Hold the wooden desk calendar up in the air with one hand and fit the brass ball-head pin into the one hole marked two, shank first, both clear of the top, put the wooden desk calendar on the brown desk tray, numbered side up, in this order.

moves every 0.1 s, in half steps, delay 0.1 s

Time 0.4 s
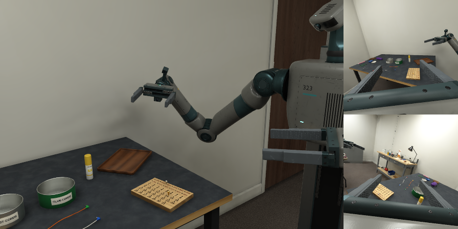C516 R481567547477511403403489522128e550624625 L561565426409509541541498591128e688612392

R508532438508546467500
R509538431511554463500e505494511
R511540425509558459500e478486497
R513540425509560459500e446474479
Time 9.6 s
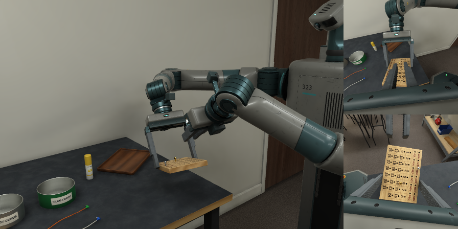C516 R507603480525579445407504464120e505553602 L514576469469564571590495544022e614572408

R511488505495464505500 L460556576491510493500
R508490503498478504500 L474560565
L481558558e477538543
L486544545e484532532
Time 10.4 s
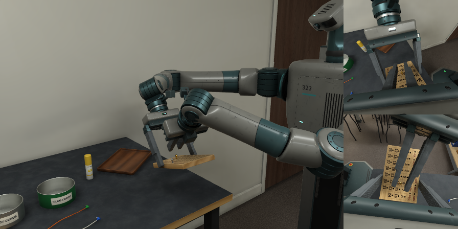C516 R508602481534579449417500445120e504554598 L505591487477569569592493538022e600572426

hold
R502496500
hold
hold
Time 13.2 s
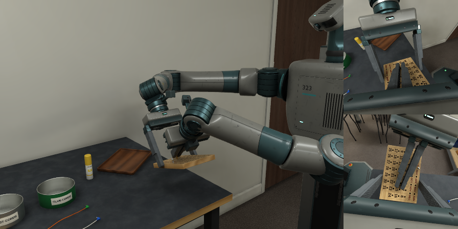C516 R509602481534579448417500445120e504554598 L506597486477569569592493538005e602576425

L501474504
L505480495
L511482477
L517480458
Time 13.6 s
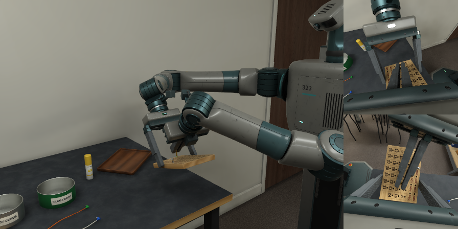C516 R509602481534579448417500445120e504554598 L505593486477569569592493538005e601573425

L525474441
L529472429
L529472429
L528474439
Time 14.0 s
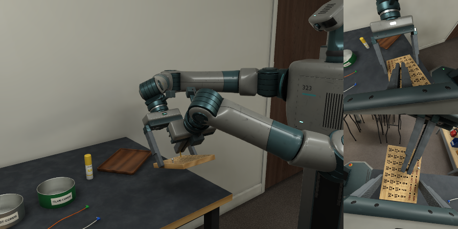C516 R509602481534579448417500445120e504554598 L508590477477569569592493538005e604571420

L521486456
L516496472
L510502485
hold
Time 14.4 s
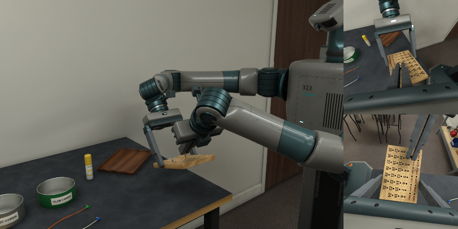C516 R509602481534579448417500445120e504554599 L512587468477569569592493538005e607570415

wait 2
L504500500
hold
L504502500
L504504499
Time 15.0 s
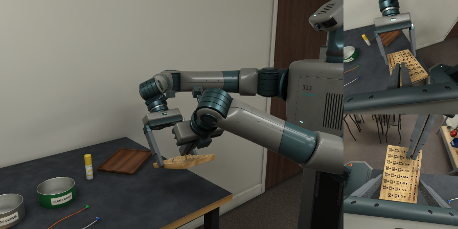C516 R509602481534579448417500445120e504554599 L512587467477569569592493538005e608570414

L504508497
L504510497
L506510497
L506510497
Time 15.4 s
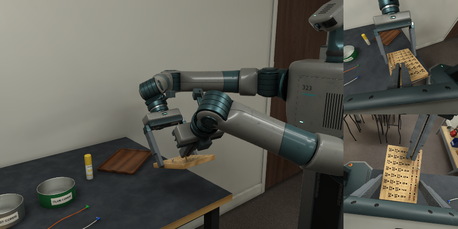C516 R509602481534579448417500445120e504554599 L512589467477569569592493538005e608571414

L506508497
hold
hold
hold
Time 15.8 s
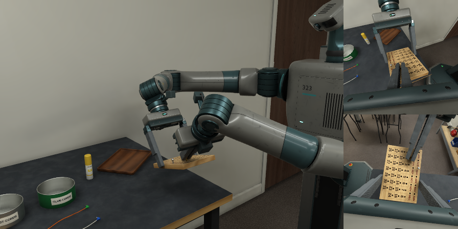C516 R509602481534579449417500445120e504554598 L513591466477569569592493538005e609572414

L504500500500500500514
hold
hold
hold
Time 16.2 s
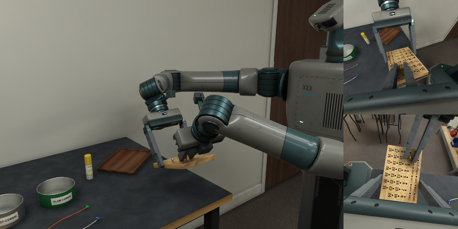C516 R509602481534579449417500445120e504554599 L513591466477568569592493538019e609573414

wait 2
L502494500
L501484504
L499472506
R501496504 L502454498
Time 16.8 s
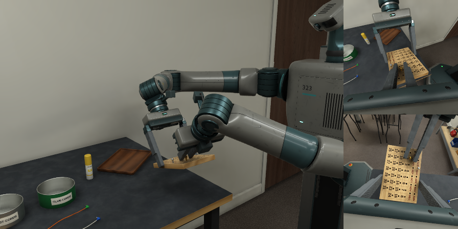C516 R509602481534579448417500445120e504554599 L513590467477568569592493538019e609572414

R494498513502502500500 L506440483
R481500536504510500500e507490527 L520432454
R464504560508518501500 L531430427
R449508590510528501500 L539428408
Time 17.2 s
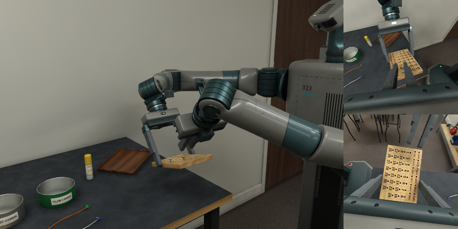C516 R506602484532580449415501448120e505554600 L514580462477569569592493538019e608566413

R436512611512532501500 L542426402
R426514624514536502500 L542430404
R424514628516536502500 L539436414
R424516628516538502500 L530452433
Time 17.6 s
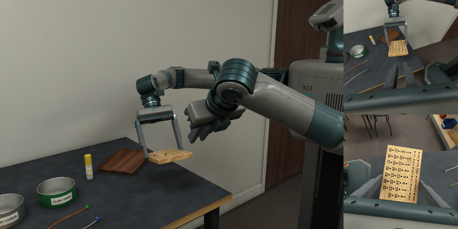C516 R495605504521584450406503466120e511553615 L520568445477568569592493538019e613558406

R426516630516538502500 L522468454
R426516630516538504500 L513484477
R425514632516538504500
R426514630516538504500
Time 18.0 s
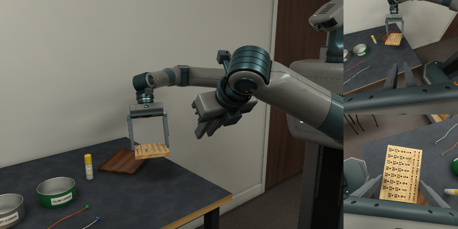C516 R481608527509589454401504489120e519553629 L523563438477568569592493538019e616552404

R426514630516538502500
R426516630516536502500
R428520628516536502500
R436532615514532504500
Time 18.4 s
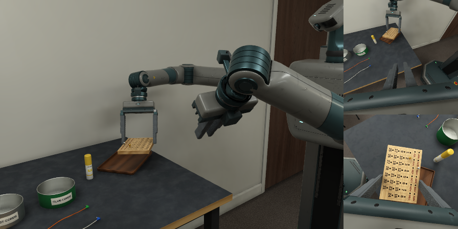C516 R467612550498593462401503512120e525552638 L524563438477568569592493538019e616552404

R446542594512528503500
R466548562508518503500
R481546536506510503500
R494534515
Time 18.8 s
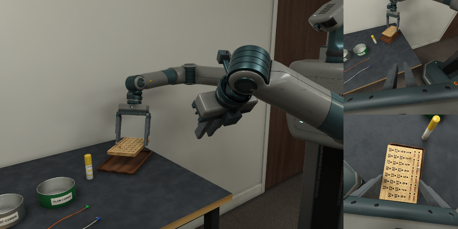C516 R458620565492595469404501527120e529552641 L523563438477569569592493538019e616552404

R499518506
hold
hold
hold
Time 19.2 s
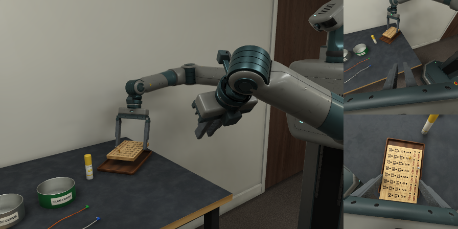C516 R457624567491595470404500528120e529553642 L523563438477569569592493538019e616552404

R501500490
R498504482
R493510471
R490516467500502500500
R492518471
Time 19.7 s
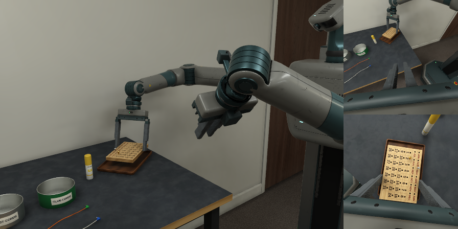C516 R457624565491595470404500528120e527553640 L524563438477569569592493538019e616552404

R496518481
R501518492498500502500
R504520499
R504516500
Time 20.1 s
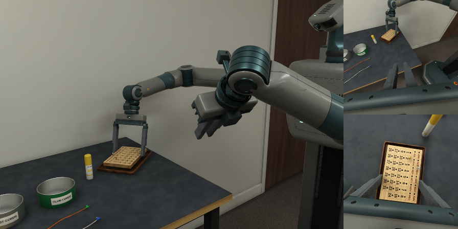C516 R455628560491595471404500529120e525554637 L523563437477569569592493538019e616552404

R502512500
hold
hold
hold
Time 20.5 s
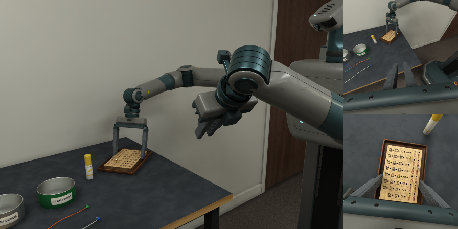C516 R455632560491595470404500529120e525555637 L524563438477569569592493538019e616552404

hold
R502500500500500500510
R502500500500500500505
hold
hold
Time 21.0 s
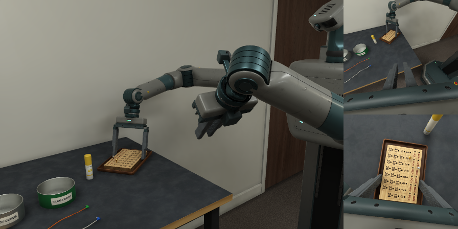C516 R455632560491595470404500529125e525555637 L523563438477569569592493538019e616552404

R504490500 L504496500
R504480500
R504460502
R505438507
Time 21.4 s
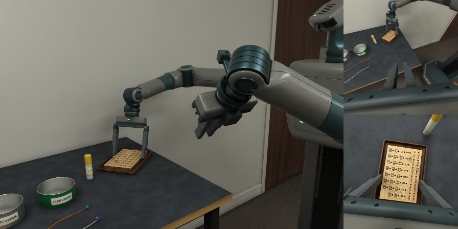C516 R455630560491595470404500529125e525555637 L523563438477569569592493538019e616552404

R508416517500500500503
R512402532
R515402542
R515414542
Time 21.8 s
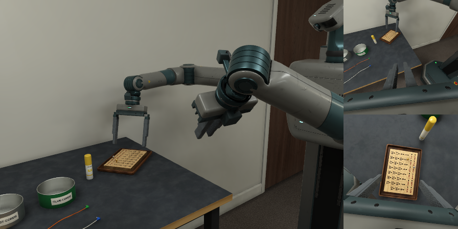C516 R456616564491595470404500529128e527553640 L523563438477568569592493538019e616552404

R512436530
R508462517
R505482507
hold
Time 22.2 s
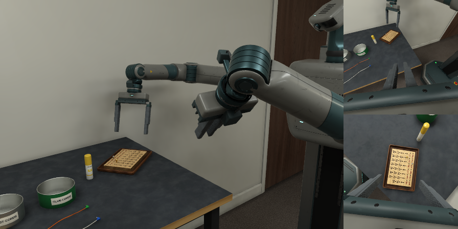C516 R458606569491595470404500529128e530551643 L524563438477568569592493538019e616552404

hold
hold
hold
hold
